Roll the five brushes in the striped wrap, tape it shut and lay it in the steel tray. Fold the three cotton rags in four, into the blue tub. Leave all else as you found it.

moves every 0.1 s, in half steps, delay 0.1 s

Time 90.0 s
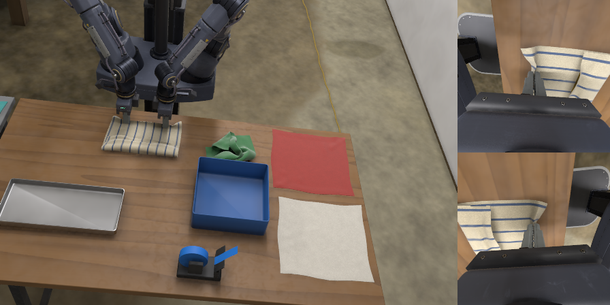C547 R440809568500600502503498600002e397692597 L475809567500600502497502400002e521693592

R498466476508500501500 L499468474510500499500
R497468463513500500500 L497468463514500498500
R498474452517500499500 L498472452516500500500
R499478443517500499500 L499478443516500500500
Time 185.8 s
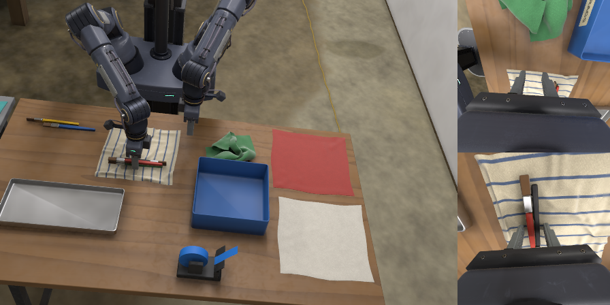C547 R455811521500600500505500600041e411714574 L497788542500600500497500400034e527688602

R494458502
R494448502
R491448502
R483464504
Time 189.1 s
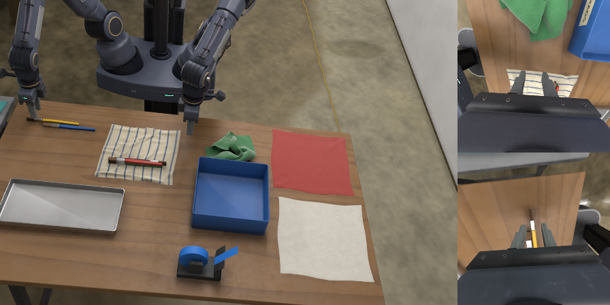C547 R363804561500600500503500600032e369692619 L497788542500600500497500400034e527688602

R499526498
R499532498
R500528500
R500520500
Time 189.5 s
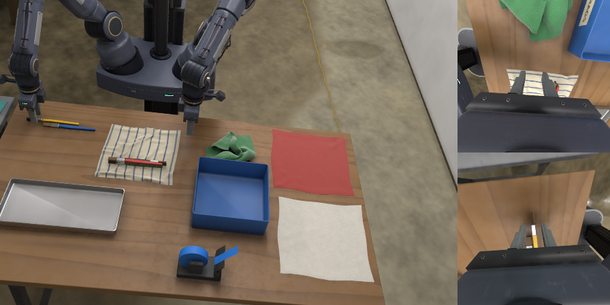C547 R363811561500600500503500600029e367695615 L497788542500600500497500400034e527688602

R501510502
R501502502
hold
R501498502500498500496
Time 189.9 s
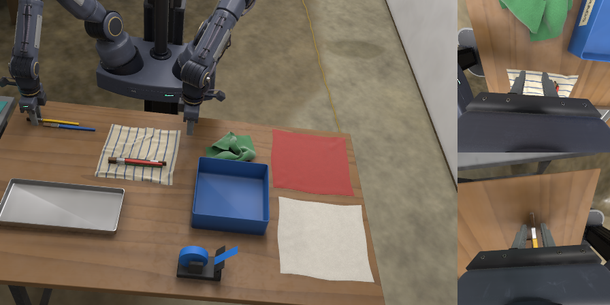C547 R363812561500600500503500600029e366696614 L497788542500600500497500400034e527688602

hold
R500498500500500500496
hold
R501498502500500500496
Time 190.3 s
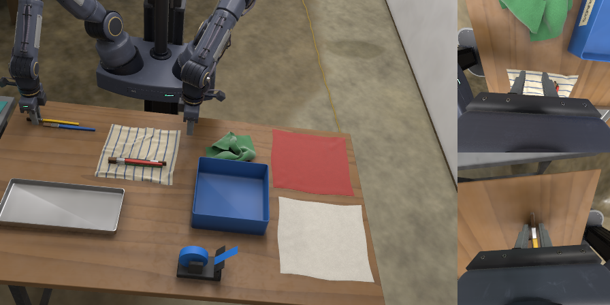C547 R363812561500600500502500600021e366696614 L497788542500600500497500400034e527688602

hold
R501498502498500501496
hold
R501498502500500500497
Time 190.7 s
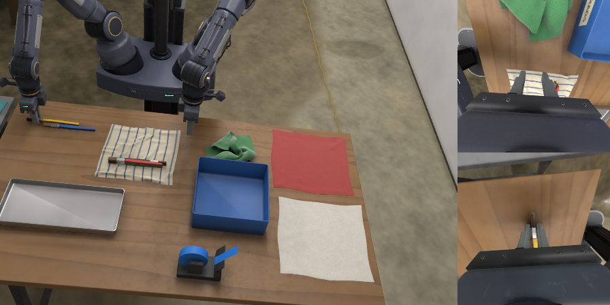C547 R363812561500600500502500600013e367695614 L497788542500600500497500400034e527688602

hold
R501498502500500500497
hold
hold
hold
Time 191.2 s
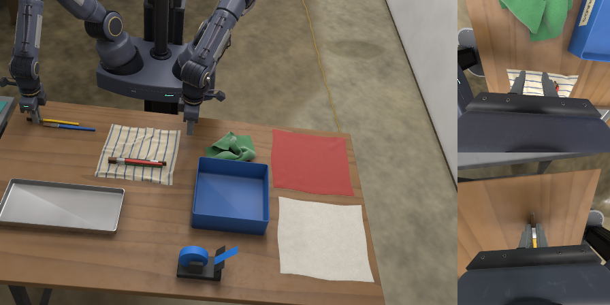C547 R363812561500600500502500600009e367695614 L497788542500600500497500400034e527688602

R503484500
R504470499
R509462498
R513464497
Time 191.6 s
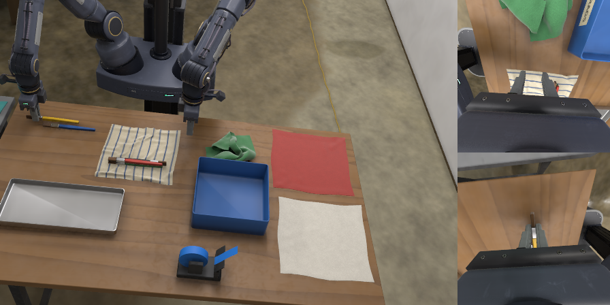C547 R364807560500600500502500600009e368693616 L497788542500600500497500400034e527688602

R519474494
R528486489
R541494483
R554494480
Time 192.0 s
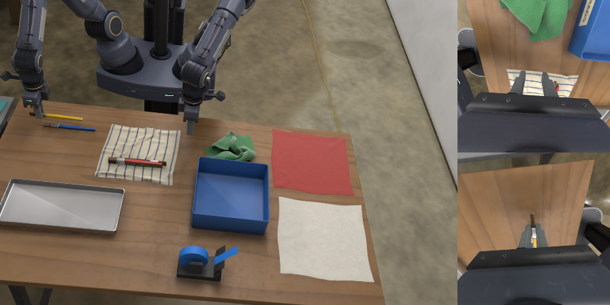C547 R370803558500600500502500600009e370692616 L497788542500600500497500400034e527688602

R569494476
R578494471
R586496466
R589496466e518512456
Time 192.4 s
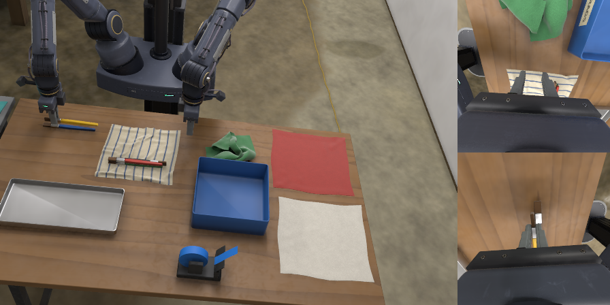C547 R386803551500600500502500600009e374693610 L497788542500600500497500400034e527688602

R594496465
R599496463
R599496463500502500500
R596496465
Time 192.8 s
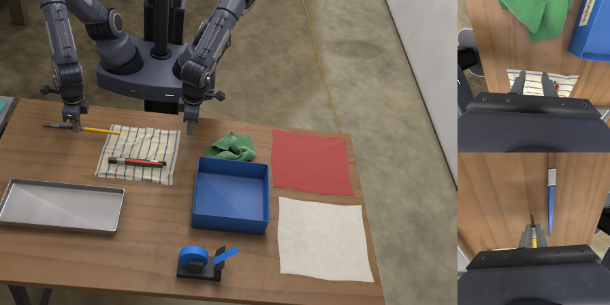C547 R407802543500600500503500600009e381696599 L497788542500600500497500400034e527688602

R592498466
R586498469
R579498472
R571498476
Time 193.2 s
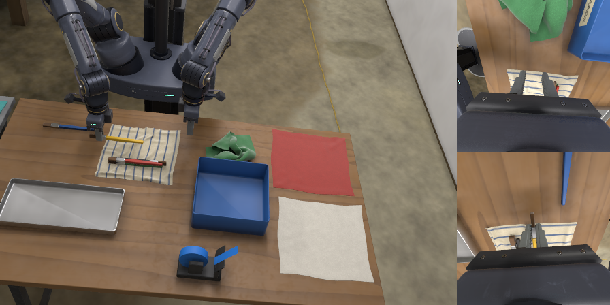C547 R426802535499600500503500600009e390700589 L497788542500600500497500400034e527688602

R569506476
R563514478
R552520484
R541524489499502498500
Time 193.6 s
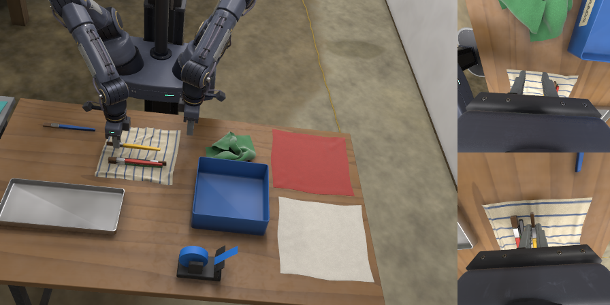C547 R440805531500600501503500600009e399704582 L497788542500600500497500400034e527688602

R520526493
R504524499
R498520501
R498512501500500500509
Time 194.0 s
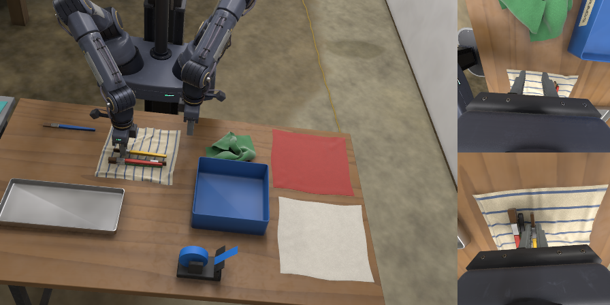C547 R443810530500600500504500600009e401707579 L497788542500600500497500400034e527688602

R500506503
hold
hold
hold
